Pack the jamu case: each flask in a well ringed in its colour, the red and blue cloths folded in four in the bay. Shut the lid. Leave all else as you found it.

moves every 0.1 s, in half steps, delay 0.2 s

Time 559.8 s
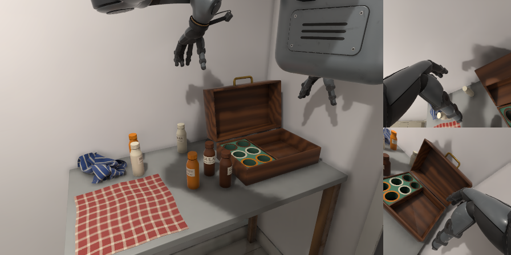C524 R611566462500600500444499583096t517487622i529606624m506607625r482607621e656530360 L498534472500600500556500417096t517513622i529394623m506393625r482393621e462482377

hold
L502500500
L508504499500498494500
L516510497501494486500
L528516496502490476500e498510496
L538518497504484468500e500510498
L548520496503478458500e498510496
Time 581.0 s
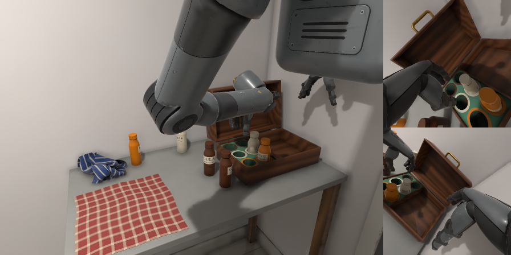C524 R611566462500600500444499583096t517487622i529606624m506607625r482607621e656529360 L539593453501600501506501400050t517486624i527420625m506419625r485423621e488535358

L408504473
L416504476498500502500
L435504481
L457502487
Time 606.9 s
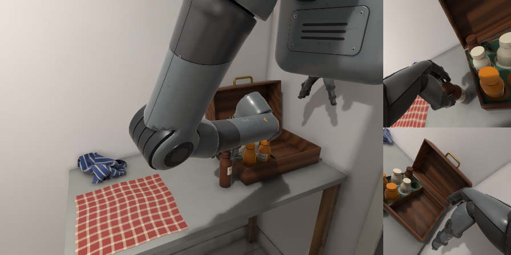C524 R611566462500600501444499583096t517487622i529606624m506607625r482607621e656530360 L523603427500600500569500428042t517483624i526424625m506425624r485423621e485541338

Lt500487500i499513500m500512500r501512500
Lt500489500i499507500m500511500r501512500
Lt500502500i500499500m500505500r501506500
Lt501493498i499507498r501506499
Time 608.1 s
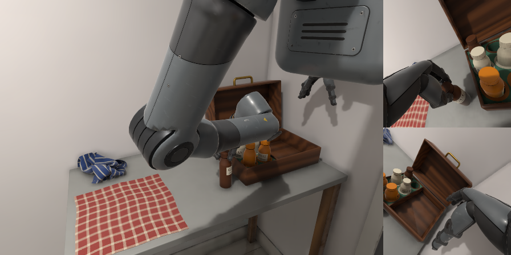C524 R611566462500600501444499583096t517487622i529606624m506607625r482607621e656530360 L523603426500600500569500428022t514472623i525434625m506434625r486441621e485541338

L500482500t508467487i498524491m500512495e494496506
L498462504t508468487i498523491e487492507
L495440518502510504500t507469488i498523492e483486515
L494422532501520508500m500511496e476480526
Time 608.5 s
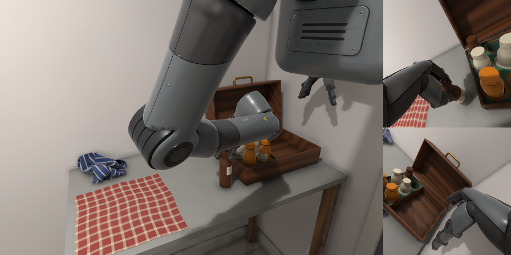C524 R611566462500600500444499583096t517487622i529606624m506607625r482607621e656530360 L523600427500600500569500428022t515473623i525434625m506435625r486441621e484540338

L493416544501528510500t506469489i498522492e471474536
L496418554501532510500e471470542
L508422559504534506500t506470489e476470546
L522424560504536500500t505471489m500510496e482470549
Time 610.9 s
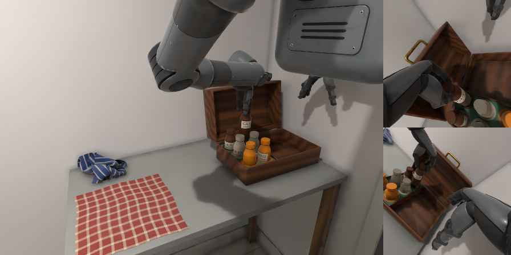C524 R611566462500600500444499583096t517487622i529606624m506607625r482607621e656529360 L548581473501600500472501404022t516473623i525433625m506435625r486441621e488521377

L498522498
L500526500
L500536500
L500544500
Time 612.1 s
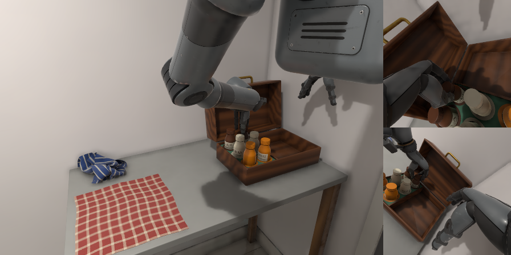C524 R611566462500600500444499583096t517487622i529606624m506607625r482607621e656529360 L546600473503600502472503404022t516473623i525433625m506435625r486441621e495527374

R500498500t500502501i500498501m500497500r500497500 Lt505477493i499517495m500508497
Rt500508502i499492501m500492500r501492500 L500498500t502492499i499506499m500503499
R500496500t500511501i499489501m500488500r501488500 Lt500501500i500499500m500499500r500499500
R498498498t500511501i499488500m500488500r501489500 L500494500t499501500i500499500m500498500r500498500
R486500495t500512500i499489500m500488500r501488500 L500480500t499501500i500498500m500498500r500497500
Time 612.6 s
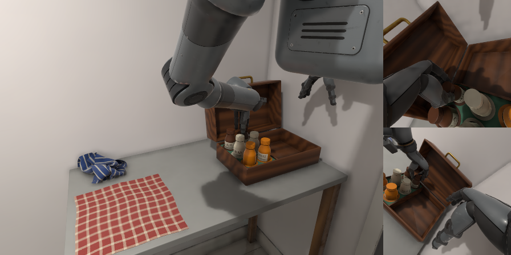C524 R611566462500600500444499583092t517492623i528600625m506602625r483601621e656529360 L546600473503600502472503404024t517475624i525433626m506435625r486441621e495527374

R473504490t500512500i499488500m500488500r501488500 L496462496t500501500i500498500m500498500r500497500
R455506485t500512500i499488500m500488500r501488500 L475454480500496500500t500504499i501495499m500495500r499493500e453490486
R441508482t500502500i500499500m500497500r501494500e533482519 L453458464498492500500t501509500i501491499m500490500r499486500
R438510477t500510500i500495500m500497500r500495500e588440551 L445476456498492500500m500491500r499485500
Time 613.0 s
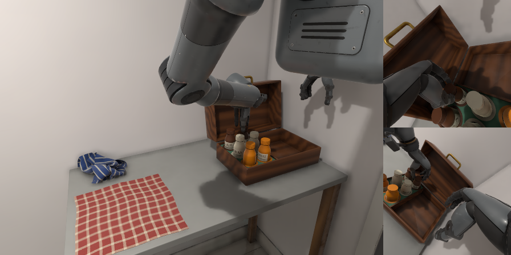C524 R607566461500600500444499583061t517507624i527585625m506586625r484586621e654531360 L546594472503600503473503404029t516476624i526430626m506432625r486438621e489526373

R442512476t499500500i500498500m500498500r500498500e570452551 L443492456500492500500
R506502506500502504500t500503500i500495500m500495500r500497500 L515500511500500502500t500502500i500499500 B500500500
Rt500506499i500496499m500497499 L548504534
R510506507t502523496i499488498m500494499 L529500520
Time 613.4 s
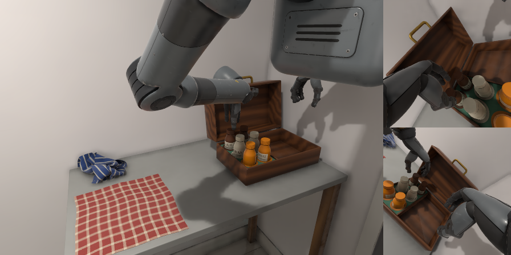C524 R598567458500600501445499583050t517514624i527580625m506582625r484580621e661527363 L533590463504600503478504402046t517484624i526422625m506423625r485423621e480526365

R504500500t503537490i498480496m500489498 L498504502500500500500
R504498498t503535488i498480496m500488498
R502500500t499483503i501509502m500502501r500499500 L502500500
Rt498469508i502518504m500509502r500500499
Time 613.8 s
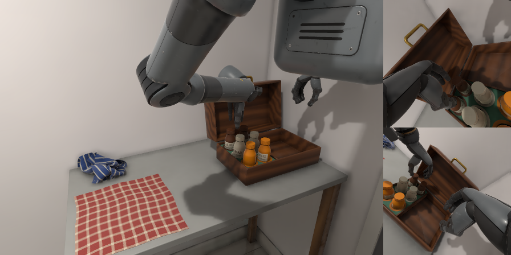C524 R598567459498600500445499584020t518534620i525568623m506574624r485578621e660527363 L539590468503600502476503403046t517485624i526422625m506422625r485422621e484526369

Rt498470507m500509502r500500499
Ri501506500r500501500
hold
hold
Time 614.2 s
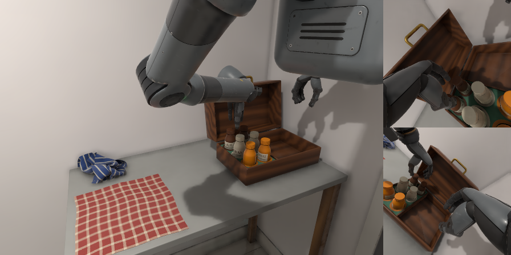C524 R598567458498600500445499584041t517519624i526577625m506577625r485578620e660527363 L539590467503600503476503403046t517485624i526422625m506422625r485422621e483526369

hold
Re488508495
Re471522488
Re455530481
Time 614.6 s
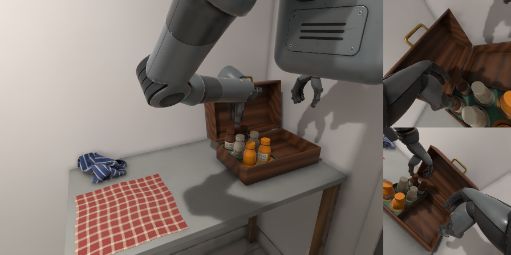C524 R598567458498600500445499584046t517515624i526578625m506578625r485579621e660527363 L539590467503600503476503403046t517485624i526422625m506422625r485422621e483526369

Re441534480
Re437532479
hold
Re486508497
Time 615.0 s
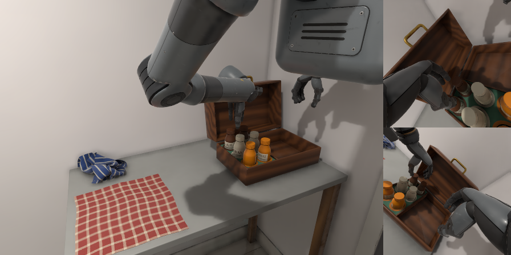C524 R599568459498600500445499584046t517515624i526578625m506578625r485579621e651533359 L540590468503600503476503403046t517485624i526422625m506422625r485422621e483526369

hold
hold
hold
R490502499 L485500487500498500500
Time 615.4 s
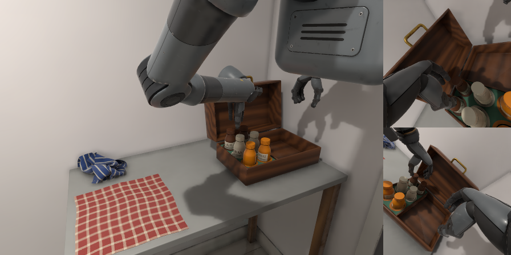C524 R599568459498600500445499584046t517515624i526578625m506578625r485579621e646536358 L540590468503600502476503403046t517485624i526422625m506422625r485422621e483526369

R480508500 L466500473500496500500
R468512502 L445500458500492500500
R458516503e495510518 L428500444498488500500e448500440
R448520504e500508526 L419502436498486500500e445496430
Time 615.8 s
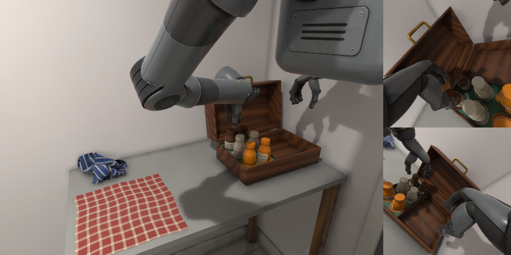C524 R596569459498600500445499584046t517515624i526578625m506578625r485579621e645537358 L535590464503600503478503402046t517485624i526422625m506422625r485422621e481526366

R441524506e492512527 L417502434498486500500e448492424
R438524503 L415502433498486500500e452490420
R434522497 L415502433500488502500e456486420
R432518491500498500500e490512525 L413502433500488502500e460480421
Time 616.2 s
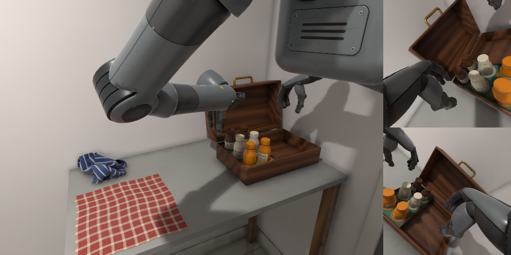C524 R582574460499600500445499584046t517515624i526578625m506578625r485579621e642540364 L515590448503600502490502401046t517485624i526422625m506422625r485422621e467525346

R433516487e498508528 L411502433498486500500e466474421
R435512481500498500500e483510515 L413502435498486500500e470470425
R436508475500498500500e481510513 L414502439498486500500e473466430
R436506473500496500500e489508519 L410502439498486500500e477462432
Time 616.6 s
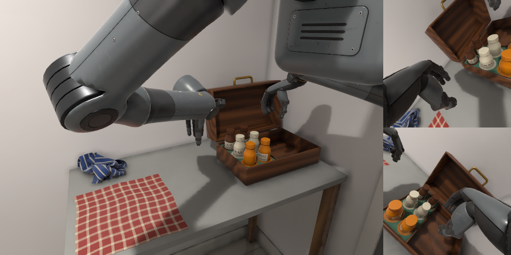C524 R568578457499600500444499583046t517515624i526578625m506578625r485579621e638543369 L496590433502600502500502400046t517485624i526422625m506422625r485422621e459520328

R436506471e487508517 L408502441498486502500e481460436
R436504471500498500500e483510519 L408502441498486502500e484458441
R436504471500498500500e488510529 L408502443500486500500e488456445
R436506471500496500500e482510527 L408502445500486500500
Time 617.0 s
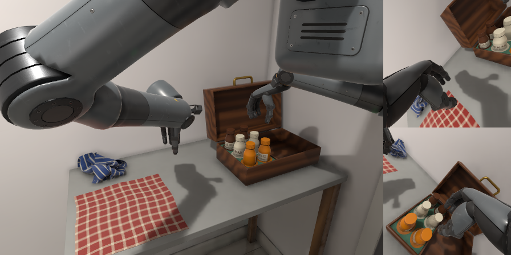C524 R555579452499600500443500582046t517515624i526578625m506578625r485579621e636545372 L478591421501600501510501400046t517485624i526422625m506422625r485422621e455513317

R438506471e473510516 L408502445498486500500
R436504471500498500500e476510528 L406500447498488502500
R436504471500498500500e477510536 L404502449498486502500
R438506471500496500500e479508543 L403502451500486500500
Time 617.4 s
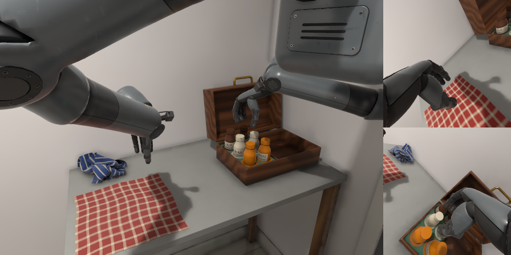C524 R539580444500600500441500581046t517515624i526578625m506578625r485579621e630547379 L455591407501600501521501402046t517485624i526422625m506422625r485422621e453501304

R436506471e471506538 L403502451500486500500
R438504473e466506531 L403500453498486502500
R440504473500498500500e467504540 L403502451498486502500
R446504476500496500500e474502548 L405502453500486500500
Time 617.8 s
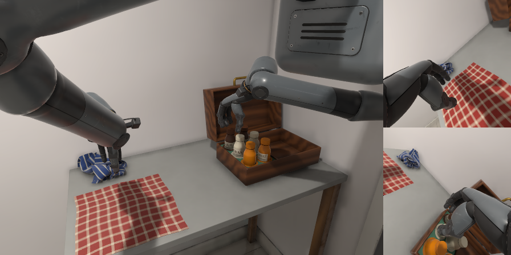C524 R527581439500600500440500580046t517515624i526578625m506578625r485579621e625549386 L436591398501600501530501405046t517485624i526422625m506422625r485422621e452495300

R455504481e479500543 L413502457500488500500
R469502486e480500525 L432500467498492502500
R481502491 L458500477498494502500
R490500495 L479498488
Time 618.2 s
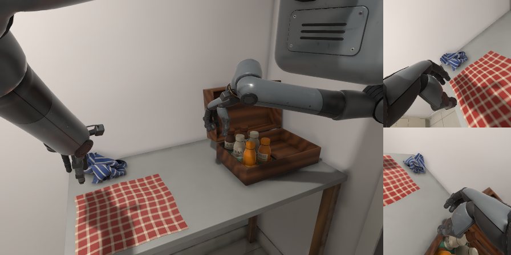C524 R515582434500600501439500579046t517515624i526578625m506578625r485579621e618549395 L415591387500600500539500408046t517485624i526422625m506422625r485422621e451489300

R498498498 L494498496500498500500
hold
hold
R500502500 L502502502
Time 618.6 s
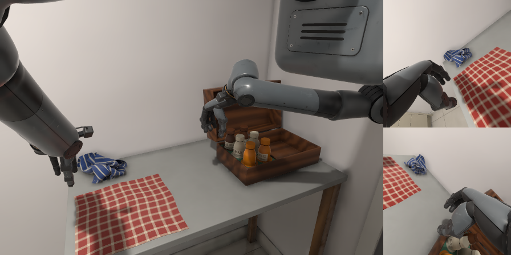C524 R514582433500600500438500579046t517515624i526578625m506578625r485579621e616549395 L412591385500600500541500409046t517485624i526422625m506422625r485422621e451488300

R500508500e500508502 L502510502e500510500
R500522500e500522502 L500522500e500524498
R500538500e500536500 L500536500e500538498
R500548500e500542498 L500548500e500548500
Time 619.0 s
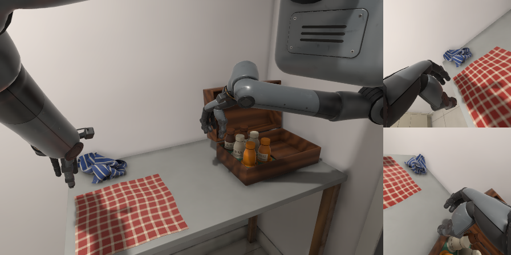C524 R514585433500600500438500579046t517515624i526578625m506578625r485579621e616552396 L412594385500600500541500409046t517485624i526422625m506422625r485422621e451491300

R500550500e502542498 L500552500e500550502
R500544502e500540500 L500542500e500542500
R502542500e500540500 L502540500e500540500
R502540500e500540500 L502540500e500542500
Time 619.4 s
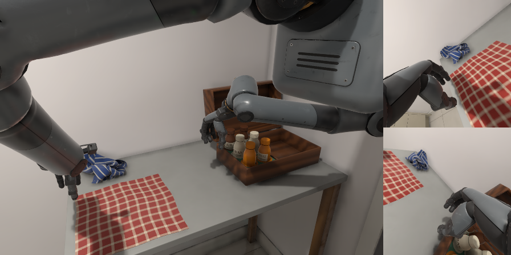C524 R514595433500600500438500579046t517515624i526578625m506578625r485579621e617561395 L412604385500600500541500409046t517485624i526422625m506422625r485422621e451501300

R500536500e500540500 L502538500e500540500
R500538500e500540500 L500540500e500538500
R500534500e500540500 L500536500e500536498
R500526500e498538502 L500524500e498526496
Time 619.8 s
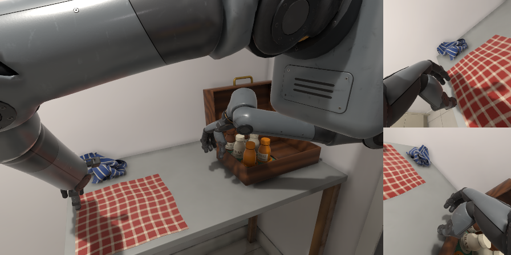C524 R514604433500600500438500579046t517515624i526578625m506578625r485579621e617569395 L412613385500600500541500409046t517485624i526422625m506422625r485422621e451510300

Re498522502 L500508500
hold
hold
hold
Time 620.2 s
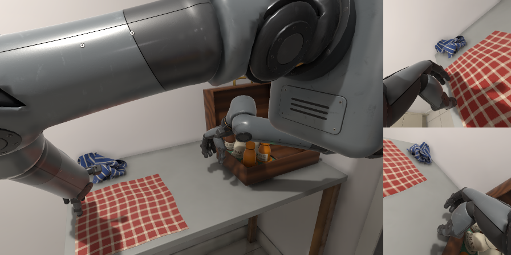C524 R514607433500600500438500579046t517515624i526578625m506578625r485579621e616575396 L412616385500600500541500409046t517485624i526422625m506422625r485422621e451513299

L500502500
R496502498
R486506493e493498517 L500506500
R471510484e481496537 L500512500
R450516474500502500500e464492551 L502520500500502500500
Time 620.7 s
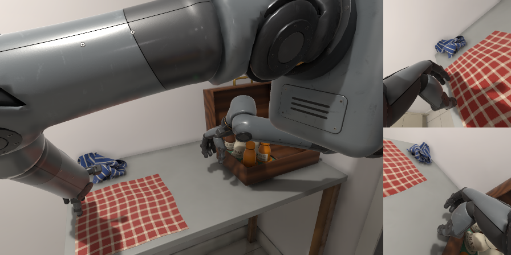C524 R513607432500600500438500579046t517515624i526578625m506578625r485579621e616574397 L412616385500600500541500409046t517485624i526422625m506422625r485422621e451514300

R432522467498504500500e443486560 L502524500
R421526462500504500500e428482551 L500528500
R417528458500504500500e418486520 L498528500
R419526456500506500500e417490490 L502528500502502500500
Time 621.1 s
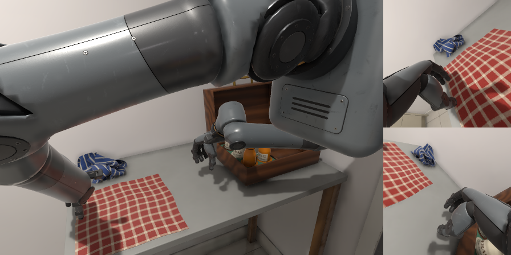C524 R501612426500600500440500580046t517515624i526578625m506578625r485579621e604572408 L413621385500600500540500409046t517485624i526422625m506422625r485422621e451517301

R417526456500506502500e416486476 L502528498
R417526456500504502500e415476488 L502526498
R423526458e413464505 L502524500
R440530469498502502500e427464515 L500520502
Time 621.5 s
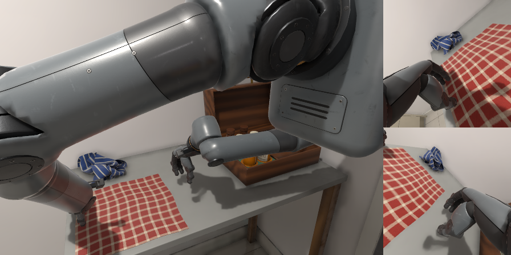C524 R483618417501600500443500582046t517515624i526578625m506578625r485579621e585568406 L413627385500600501539500408046t517485624i526422625m506422625r485422621e452523302

R457534481498504502500e445468512 L500514502500502500500
R481536491e467478512 L500510500
R494534498e483486511 L500512498t500499500
R500528502e491492509 L502516498t500498500m500498500
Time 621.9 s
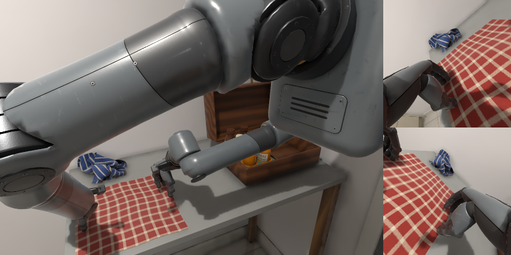C524 R471625410500600500445500584046t517515624i526578625m506578625r485579621e572561408 L413630386500600501539501408047t517486624i526422625m506423624r485422621e453525303

R498518502e495494508 L502518498
hold
L500518498500500500500
Lt500497500m500498501
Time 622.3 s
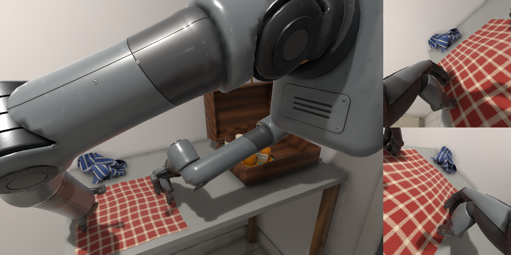C524 R471630410500600500445500584046t517515624i526578625m506578625r485579621e570559409 L413630386500600500539500408047t516486624i526422625m506423624r485422621e453525303

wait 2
Lt501496500m500497501
R496504502
R494506502
hold
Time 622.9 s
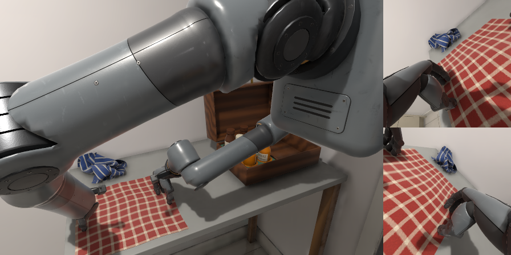C524 R471630410500600500445500584046t517515624i526578625m506578625r485579621e570559409 L413630386499600500539501408047t516486624i526422625m506423624r485422621e453525303

Rm500501500 Lt501495500m500497501
L500518498
hold
L500516498t501495500
R496508502e496496506 L500514498m500496501
Re495494508 Lt501495500i500501499
Rt501501500 L500512500m500497501
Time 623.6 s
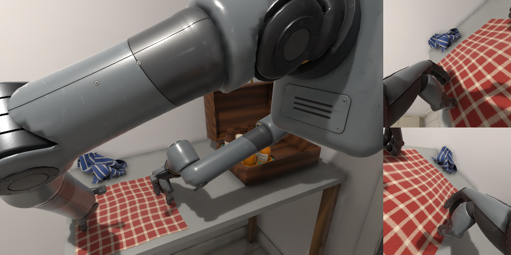C524 R471630410500600499445500584046t516515624i526578625m506578624r485579621e570559410 L413630386499600500539501408047t517485624i526422625m506422624r485422621e453525303

hold
Li500500501
Rm500502501
Rt501505500i500496500m500496500r500495500 Lt500494500i500504500m500504500r500505500
L500510500t500495500i500505500m500505500
Ri500495500m500496500r500495500 Lt500495500i499505500m500505500
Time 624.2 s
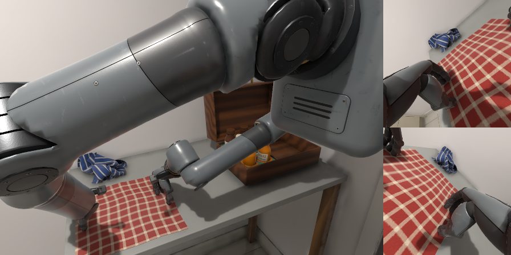C524 R470630410500600499445500584045t516516624i526577624m506577624r485578621e570558410 L413630385499600500539501408044t517483624i526423625m506422625r485423621e453525303

Rt500505500i500496500m500496500r500495500 L498508500t501495500i500505500m500505500r500504500
Ri500496500m500496500r500495500 Li500505500m500505500r500504500
Rt500505500i500496500m500496500r500495500 Lt501495500i499505500m500505500r500504500
Rt501505500i500496500m500496500r500495500 Lt500495500i500505500m500505500r500504500
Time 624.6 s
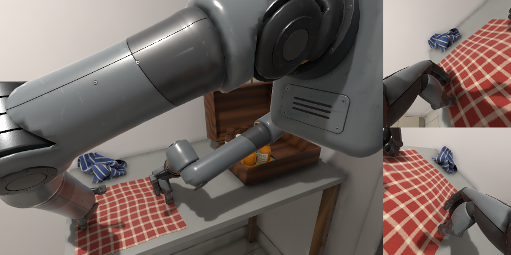C524 R470630410500600499445500584036t516519624i526572625m506572624r485571621e570558410 L413630385500600500539500408035t517480624i526430625m506428624r485429621e453525303

Rt501505500i500496500m500496501r500495500 Lt500494500i499505500m500505500r500504500
Rt501506500i500496500m500496501r500495500 Lt500494500i499506500m500505500r500504500
Rt500506500i500496500m500496500r500495500 L498506500t501493500i499505500m500505500r500504500
Rt500506500i500496500m500495500r500495500 Lt501493500i499506500m500505500r500504500
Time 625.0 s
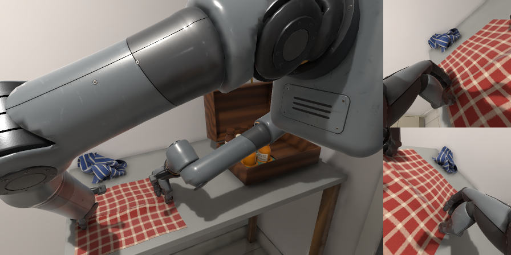C524 R470630410500600499445501583028t517522624i525568625m506567625r486565621e569558410 L413630385500600500539500408026t516477624i525436625m506434624r486434621e453525303

Rt500506500i500495500m500495500r500495500 L498508500t501493500i499506500m500505500r500504500
R502508504t501507499i500495500m500495500r500495500 L500508500t500493499i499506500m500505500r500504500
Rt501507499i500495500m500495500r500495500 Lt500492499i499506499m500505500r500504500
Rt500507500i500495500m500495500r500495500 Lt500492499i499507499m500505500r500504500
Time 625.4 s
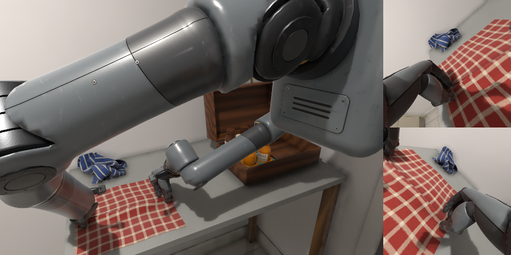C524 R470630410500600499445501583019t516526624i525563625m506562625r486559621e569558410 L413630385500600500539500408015t517473624i524442625m506440625r486438621e453525303

Rt500505500i500495500m500495500r500495500 Lm500505500r500504500
Rt500505500i500495500m500495500r500495500 Lt501495500i500505500m500505500r500504500
Rt500506500i499495500m500495500r500495500 Lt501494500i500505499m500505500r500504500
Rt500506500i499495500m500495500r500495500 Lt501498500m500505500r500504500
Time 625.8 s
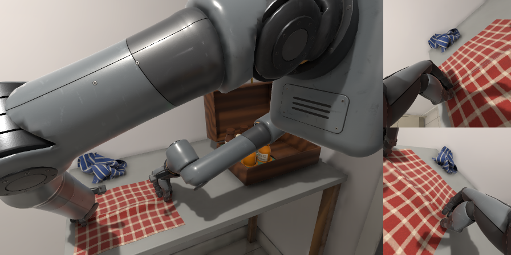C524 R470630410500600499445501583006t517533624i524556625m506555625r487553621e570558410 L413630386500600501539501408003t516467624i524448625m506446625r487444621e453525303

Rt500507500i499494500m500495500 Li500502499m500505499r500505500
Ri499494499m500494500 Lt502481494i499510496m500504498r501506500
Rt501512496i500494498m500496498 Lt504466485i498519491m500508495
Rt504530488i499484493m500491495 Lt507457476i498526487m500511493
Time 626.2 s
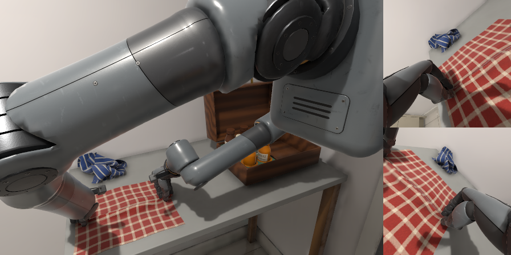C524 R470629410500600499445500583000t516535625i524552625m506551626r487548621e570558410 L413630386500600501539501408000t516465624i524449625m506450625r487449621e453525303

R502508502t507544477i498476488m500487492
Rt507546475i498474487m500485492 Lr500501500
Lt508459477i498525486
Lm500512493
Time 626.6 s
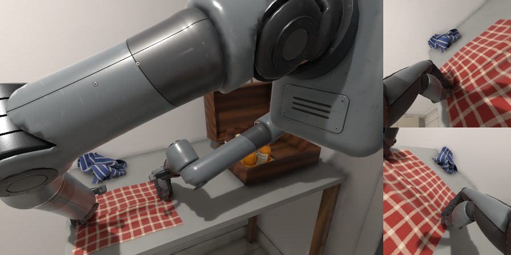C524 R470629410499600499445500584000t515537624i524550625m506552625r487548621e570558410 L413630386500600501539501408000t515462623i524450625m506450624r487452621e453525303

Rt509545475i498476487 Li498526486
hold
Rm500484492
R502498504 L496498498
R502482504e498490522 L496482498
R500468502m500483491e495482536 L496466500
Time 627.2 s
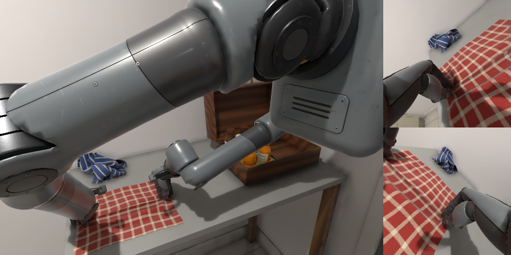C524 R470629410499600499445500584000t513538624i524549624m506552626r487548621e570558411 L413630386500600501539501408000t515461623i524449625m506449624r487453621e453525302

R502462502e495478538 L498458500
R504468500e496482528 L500466498
Re497492514
hold
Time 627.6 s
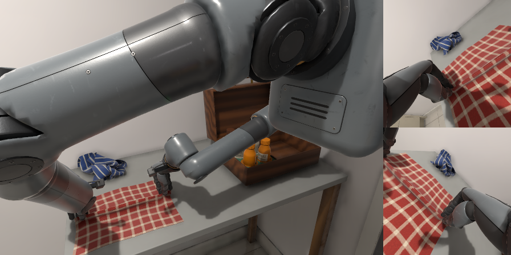C524 R470622410499600499445500584000t513539624i524549624m506552626r487548621e569554418 L413623386500600501539501408000t515461623i524449625m506449624r487453621e452519301

L496500498
hold
hold
hold
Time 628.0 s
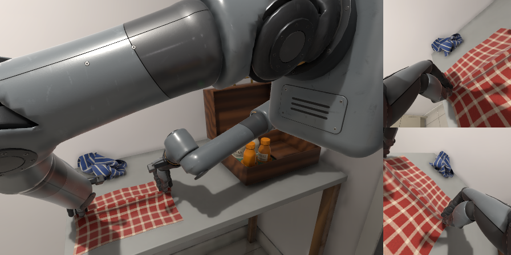C524 R470622410500600499445501584000t513539624i524549624m506552626r487548621e569554418 L413623386500600501539501408000t515461623i524449625m506449624r487453621e451519301

R502484500502500500500e497490514 L498478498
R500464500504498500500e494478528 L496458498502500502500
R500442502504498500500e496476530 L496436498506500502500
R504428502506498500500e500482526 L500420498508500505500
